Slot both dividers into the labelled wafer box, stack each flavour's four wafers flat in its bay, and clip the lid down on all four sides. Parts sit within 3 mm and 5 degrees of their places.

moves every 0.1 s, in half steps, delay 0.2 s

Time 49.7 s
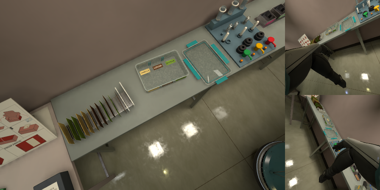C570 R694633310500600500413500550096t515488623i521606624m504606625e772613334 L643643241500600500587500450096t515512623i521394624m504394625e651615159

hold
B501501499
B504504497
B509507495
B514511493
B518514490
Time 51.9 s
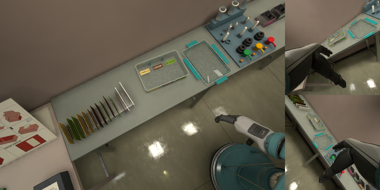C570 R632632321500600500431500573096t515488623i521606624m504606625e714613322 L563643270500600500569500427096t515512623i521394624m504394625e547615190

B557544468
B557543468
B556543468
B554542469
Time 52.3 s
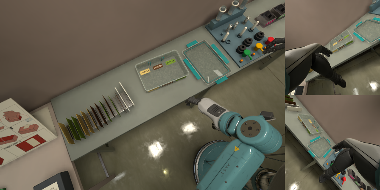C570 R612632330500600500439500579096t515488623i521606624m504606625e693613322 L538643286500600500561500421096t515512623i521394624m504394625e514615207

B552541470
B551539472
B549538473
B546536474
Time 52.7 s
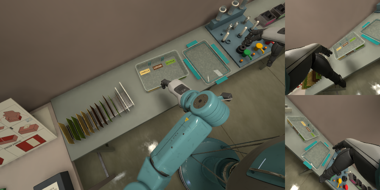C570 R594632339500600500447500585096t515488623i521606624m504606625e675613324 L516643302500600500553500415096t515512623i521394624m504394625e486615226

B542534475
B539531477
B536528479
B533526482
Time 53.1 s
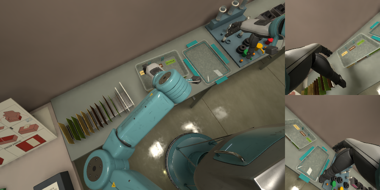C570 R580633348500600500453500588096t515488623i521606624m504606625e659613327 L500643317500600500547500412096t515512623i521394624m504394625e463615243

B529523484
B525520486
B521517488
B516513490
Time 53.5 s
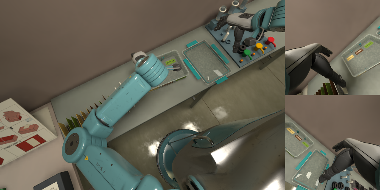C570 R571633355500600500458500591096t515488623i521606624m504606625e649613329 L489643328500600500542500409096t515512623i521394624m504394625e449615256

B512510493
B508507496
hold
hold
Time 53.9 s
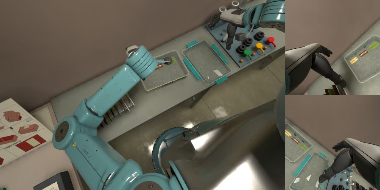C570 R567633358500600500460500592096t515488623i521606624m504606625e644613331 L485643333500600500540500408096t515512623i521394624m504394625e443615262

hold
hold
hold
hold
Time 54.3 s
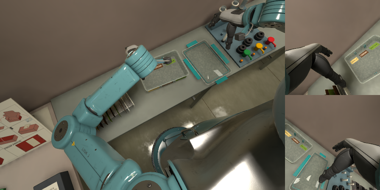C570 R567633358500600500460500592096t515488623i521606624m504606625e644613331 L485643333500600500540500408096t515512623i521394624m504394625e443615262

R500508500e496514499 L500508500e509524499
R500524500e492538497 L500524500e520558496
R499540502e491558497 L500542500e527582497
R499550502e491564497 L499550502e527588497
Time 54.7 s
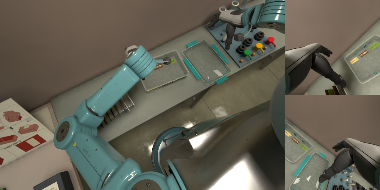C570 R567635358500600500460500592096t515488623i521606624m504606625e643617330 L485646333500600500540500408096t515512623i521394624m504394625e445621262

R500554500e493566495 L500554500e527588497
R500550500e492562497 L502548501500500500500e526582498
R500540500e489558500 L500540500e527576503
R501526498e485552507 L500526500e526570509
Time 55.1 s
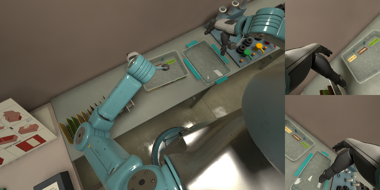C570 R567646358500600500460500592096t515488623i521606624m504606625e642631330 L485657333500600500540500408096t515512623i521394624m504394625e450639261

Re487534506 Le525548507
hold
hold
L501502498
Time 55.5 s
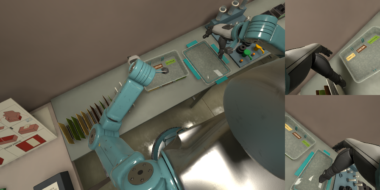C570 R567649358500600500460500592096t515488623i521606624m504606625e640638331 L485660334500600500540500408096t515512623i521394624m504394625e455649262

hold
E503501
E520510
E546522
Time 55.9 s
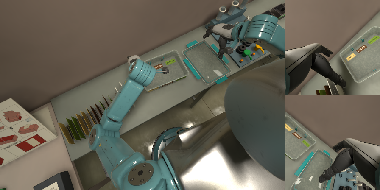C570 R567649358500600500460500592096t515488623i521606624m504606625e640638330 L485660333500600500540500408096t515512623i521394624m504394625e455649262

E567532
E569532
E549523
hold
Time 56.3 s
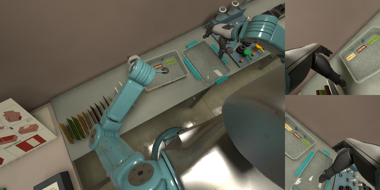C570 R567649358500600500460500592096t515488623i521606624m504606625e640638330 L485660333500600500540500408096t515512623i521394624m504394625e455649262

hold
hold
hold
hold
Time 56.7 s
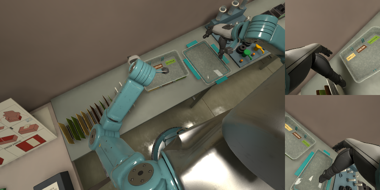C570 R567649358500600500460500592096t515488623i521606624m504606625e640638330 L485660333500600500540500408096t515512623i521394624m504394625e455649262

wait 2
Ri499500500m500495500
Ri497500500m500471496
Ri495500500m501446477
Ri495500500m502447460
Rm502468455
hold
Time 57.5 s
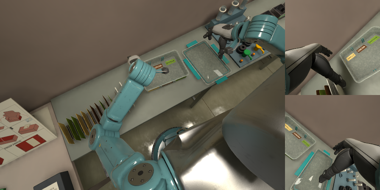C570 R567649358500600500460500592082t515488623i517605624m505564613e640638330 L485660333500600500540500408096t515512623i521394624m504394625e455649262

Rm500499489
Rm500499496
hold
R500500500500498500500t500504501i500491502 L498500499500502500500t500497501i500503501m500504500
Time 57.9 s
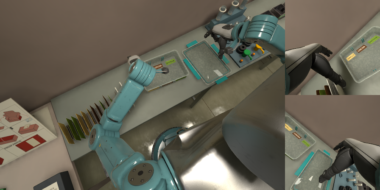C570 R567649358500600500460500592072t515488623i515605624m506544576e640638330 L485660333500600500540500408096t515512623i521394624m504394625e455649262

R502502501500490500500t500509502i500485502 L497502498500508500500t500491501i500509501m500509500
R502504501500480500500t500511501i500484497 L494504495500516500500t500488501i500511501m500512500
R502506504500474500500t500512500i500488493 L490506490500524500500t500488500i500512500m500512500
R500508503500468500500t500510496i500493490 L487508487500534500500t500489500i500511500m500512500
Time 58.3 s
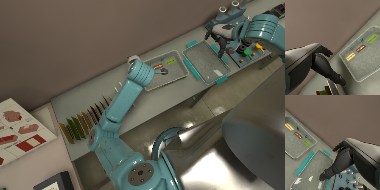C570 R567650358500600500453500588056t515496625i515591625m506543574e642637330 L484660333500600500534500406086t515504625i521403626m504402625e453649260

R500510503500462500500t500510490i500496492 L483512487500542500500t500488500i500511500m500512500
R502510504500456500500t500509492i500500499 L481514485500546500500t500486500i500511500m500512500
R502512504500452500500t500505501i500496499m500500498 L481512482500548500500t500488500i500511500m500512500
R502512504499452502500t500499500i500499497m500501500 L481512482500548500500t500489500i500512500m500512500
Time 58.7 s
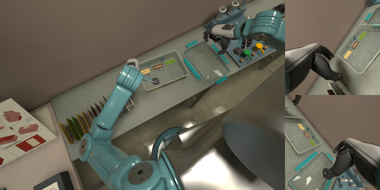C570 R567652359501600500431501572039t516510617i515583615m506543574e649634327 L481663330500600499506500400058t515489624i521417626m504417625e446646251

R502512504499452502500t500501496i500500499 L482514484500548500500t500491500i500512500m500512500
R504512505500452500500t500503496i500500501m500500499 L481512485500548500500t500491500i500513500m500512500
R502512504500452500500t499504497i500498501m500500497 L479512484500548500500t500490500i500508500m500510500
R502512504500450500500t500500496i500499497m500500501 L479514484500548500500t500491500i500506500m500505500
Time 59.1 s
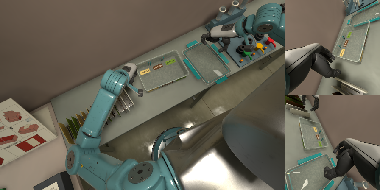C570 R568654360500600500410500543037t516512615i515582615m506544574e653631326 L477665326499600500470499404031t515477625i521432626m504432625e438641243

R502512504502450501500t500499500i500499499m500500501 L482514484498548499500t500496500i500504500m500503500
R502512504500452500500t500497500i500502499 L482516484498548499500t500500499i500502500m500501500
R502512504500452500500t500499499m500500501 L482520484500548500500t500496499i500505499m500503499
R502512504500452500500i500501499 L481528485500548500500t499500500i500501500m500501500
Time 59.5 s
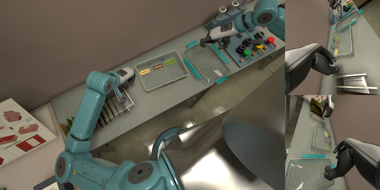C570 R568657360500600500400500509036t515512614i515581614m506544574e651630328 L473668323500600499439499421017t515470624i521438626m504438625e435637240

R502512504500452500500 L484538485500544500500t500496499i500503499m500501499
R501510506501454498500t500500499 L487544487500536500500t500500501i500498500m500499500
R500510503501460498500 L492540491499522502500t500499500
R500508503500468500500 L497530498
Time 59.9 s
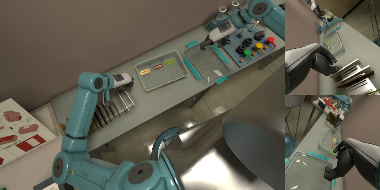C570 R568659361500600500403500474036t516512612i515582613m506544574e646631332 L469676320500600500417500444013t515468624i521441625m504439625e434636240

R502508501500474500500 L500516500500502500500
R502504501500480500500 L500504500
R502502501500488500500
hold
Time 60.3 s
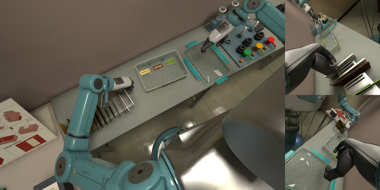C570 R569661362500600500411500455036t515512612i515582613m506544574e642631334 L469680319500600500415499447014t515468624i521438625m504438625e435638240

hold
L501500498501500498500
L501502496502500497500
L501512496502500497500
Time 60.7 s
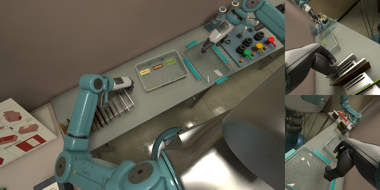C570 R569661362500600500412500453036t515512612i515582613m506544574e642631334 L469680319500600500415500447014t515468624i521438625m504438625e435638240

L501524498502500497500
L500526500
L500520500
L500512500
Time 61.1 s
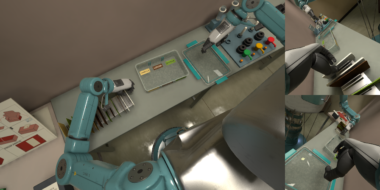C570 R569661362500600500412500453036t515512612i515582613m506544574e642631334 L469684319502600501415503447014t515468624i521438625m504438625e436639238

hold
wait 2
Lt500496500i500505500m500504500
hold
Li500505500m500504500
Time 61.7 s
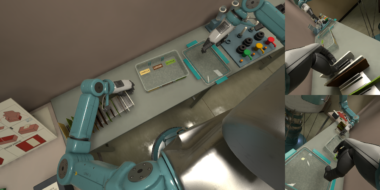C570 R569661362500600500412500453036t515512612i515582613m506544574e642631334 L469685319502600502415503447014t515467624i521438625m504438625e436639238

Lt500496500i500505500m500504500
Li500505500m500504500
Lt500497500i500506500m500505500
Lt500501500i500501499m500505500
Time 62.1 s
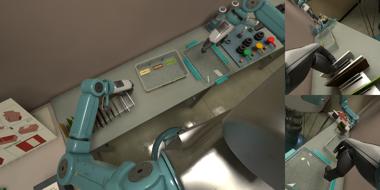C570 R569661362500600500412500453036t515512612i515582613m506544574e642631334 L469685319502600502415503447004t515463624i521445626m504444625e436639238

Lt500498500i500503499m500500499
L500500500t501492498i500505498m500500499
Lt501486495i499508497m500501498
Lt501486495i499509497m500503499
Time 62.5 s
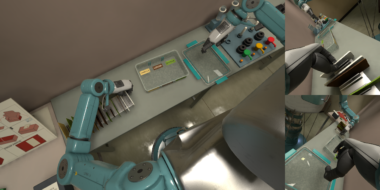C570 R569661362500600500412500453036t515512612i515582613m506544574e642631334 L469685319502600502415503447002t515464625i521447626m504447625e436639238

Li499510496m500504498
hold
L498500499
L498494499
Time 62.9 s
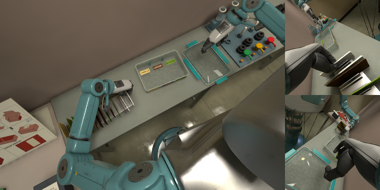C570 R569661362500600500412500453036t515512612i515582613m506544574e642631334 L469685319502600502415503447000t515461624i522448626m504446625e436639238

L500482500
L500464500
L500444500
L511436509
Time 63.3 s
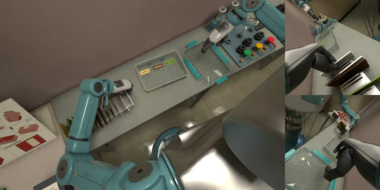C570 R569661362500600500412500453036t515512612i515582613m506544574e642631334 L469683319502600501415503447000t515461624i522448626m504446625e435638238

L534446521
L557466537
L576486549499498502500
L585500553499496502500
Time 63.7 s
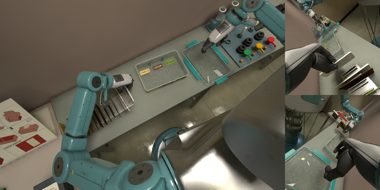C570 R569661362500600500412500453036t515512612i515582613m506544574e642631334 L474671322502600502415502447000t515461624i522448626m504446625e436637245

L588502556
L588502556500496500500
L588502556
L588504556499498502500
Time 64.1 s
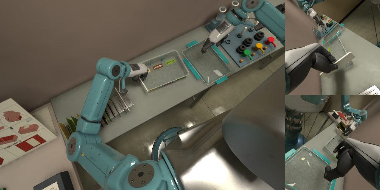C570 R569661362500600500412500453036t515512612i515582613m506544574e642631334 L492670333501600501416501445000t515461624i522448626m504446625e445641261

L588504556499498502500
L584502552502496501500
L576502549
L562500538500498500500
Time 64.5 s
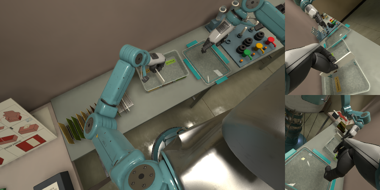C570 R569661362500600500412500453036t515512612i515582613m506544574e642631334 L510671345500600499417500444000t515461624i522448626m504446625e458642275

L542500525500498500500
L522500514
L508500506
hold
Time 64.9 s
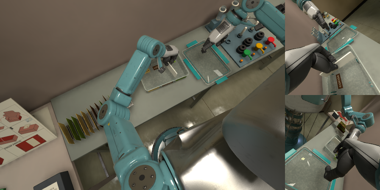C570 R569661362500600500412500453036t515512612i515582613m506544574e642631334 L522671352500600499418499442000t515461624i522448626m504446625e466641282

hold
L498502499502496497500
L497506500504492495500
L496514499504490495500
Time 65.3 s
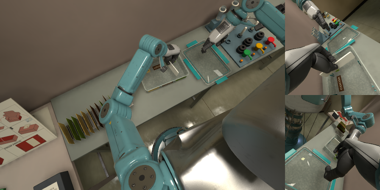C570 R569661362500600500412500453036t515512612i515582613m506544574e642631334 L523671353500600500419500442000t515461624i522448626m504446625e466641281

L497518500504494495500
L500518500504504495500
L500514500501516498500
L500508500500524500500
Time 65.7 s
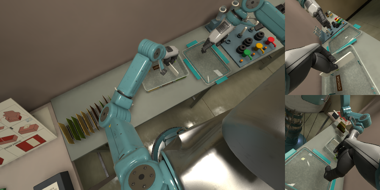C570 R569661362500600500412500453036t515512612i515582613m506544574e642631334 L522674353504600503422504438000t515461624i522448626m504446625e465644278

L500506500500528500500
L500506500500522500500t502487495
L500504500500516500500
hold
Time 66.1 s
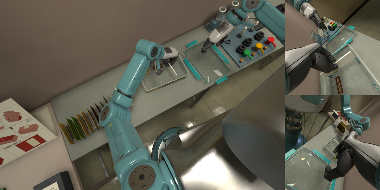C570 R569661362500600500412500453036t515512612i515582613m506544574e642631334 L522676353505600502412505452000t515461624i522448626m504446625e466642281

hold
hold
L499502502
L499504502
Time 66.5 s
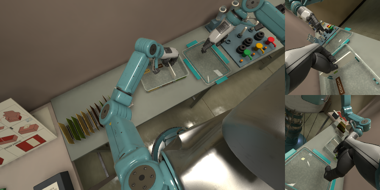C570 R569661362500600500412500453036t515512612i515582613m506544574e642631334 L522676353505600502410505457000t515461624i522448626m504446625e466641281

L499506502501500498500
L500506500
L500506500
L500506500
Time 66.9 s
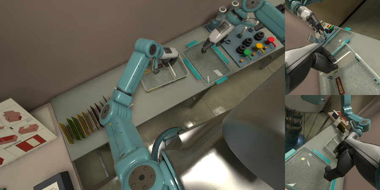C570 R569661362500600500412500453036t515512612i515582613m506544574e642631334 L522677353505600503410506457000t515461624i522448625m504446625e466642281

L500508500
L499508502
L499508502
L500510500
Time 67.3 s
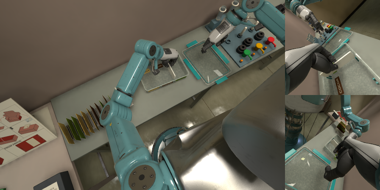C570 R569661362500600500412500453036t515512612i515582613m506544574e642631334 L522678353505600503410506457000t515461624i522448626m504446625e466642281

L500512500
L499514502
L499514502
L500514500
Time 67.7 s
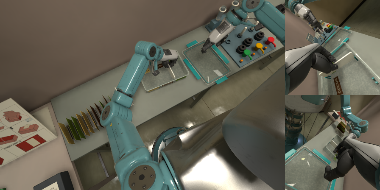C570 R569661362500600500412500453036t515512612i515582613m506544574e642631334 L522680353505600503410506457000t515461624i522448626m504446624e466643280

L500512500
L500512500
L500514500
L500514500
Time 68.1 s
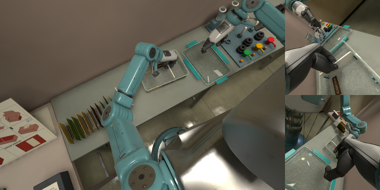C570 R569661362500600500412500453036t515512612i515582613m506544574e642631334 L522683353505600503410506457000t515461624i522448626m504446624e467643280

L500512500
L500512500
L500512500
L500512500
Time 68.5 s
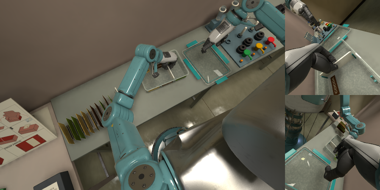C570 R569661362500600500412500453036t515512612i515582613m506544574e642631334 L522685353505600503410506457000t515461624i522448625m504446624e467644279

L500510500
L500500500
hold
hold
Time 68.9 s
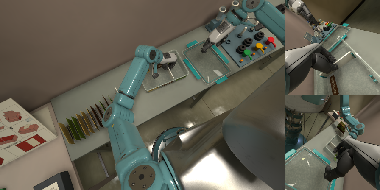C570 R569661362500600500412500453036t515512612i515582613m506544574e642631334 L522686353505600503410506457000t515461624i522448625m504446624e468644279

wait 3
Lt502488496m500503499
Lt501495499i499504499m500501500
L501500498t500501500i500499500m500499500
Lt500501500
Lt500501500i500498500m500498500
Lt500502500i500498500m500498500
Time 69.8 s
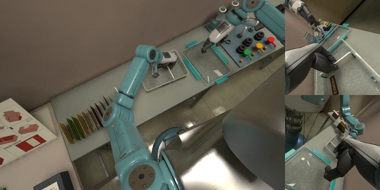C570 R569661362500600500412500453036t515512612i515582613m506544574e642631334 L522686353505600503410506457002t515463624i522447626m504445625e468644279

Lt500504500i500496500m500496500
Lt500505500i500493500m500496500
Lt500503500m500496501
hold
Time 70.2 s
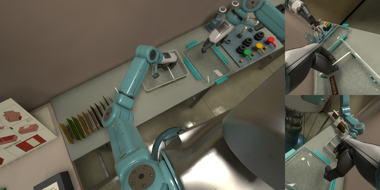C570 R569661362500600500412500453036t515512612i515582613m506544574e642631334 L522686353505600503410506457010t515467624i522443626m504441625e468645279

hold
Lm500499500
L500496500
L500488500
L500478500
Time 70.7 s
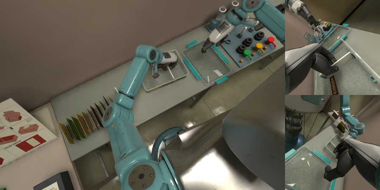C570 R569661362500600500412500453036t515512612i515582613m506544574e642631334 L522686353505600503410506457014t515468624i522439626m504439625e468644279

L497462498
L491444495
L470450480
L446470458501498498500
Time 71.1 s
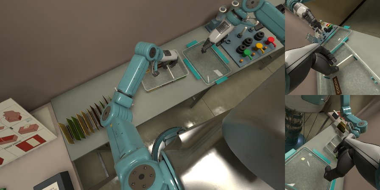C570 R569661362500600500412500453036t515512612i515582613m506544574e642631334 L521678352505600503410506457015t515468624i522439626m504439625e465642280

L427488444
L419496437500498497500
L418498439500498497500
L420498440500498497500
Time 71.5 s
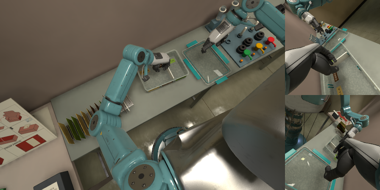C570 R569661362500600500412500453036t515512612i515582613m506544574e642631334 L507673341506600504411507456015t515468624i522439626m504439625e453643269

L418498439500498497500
L418500439500496497500
L418500439
L418498439500498500500
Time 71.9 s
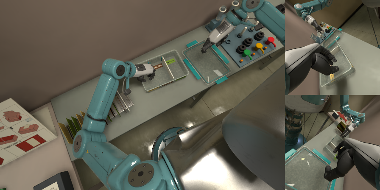C570 R569661362500600500412500453036t515512612i515582613m506544574e642631334 L490673328508600505412510453015t515468624i522439626m504439625e442642252

L418498439501498498500
L420498440500498497500
L425498444500496497500
L432500447
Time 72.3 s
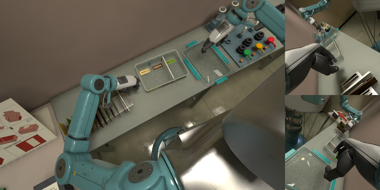C570 R569661362500600500412500453036t515512612i515582613m506544574e642631334 L473672315510599506413511452015t515468624i522439626m504439625e434636235

L451508462
L473516482
L489514494
L498506499
